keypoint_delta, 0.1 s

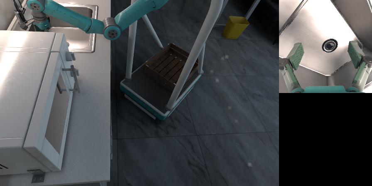R -488 692 881, -20 97 15, -79 -25 56, 87. Camera 1629, 9 80 59, 99 -11 0

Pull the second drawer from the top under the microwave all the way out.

R513465468467502528477476510
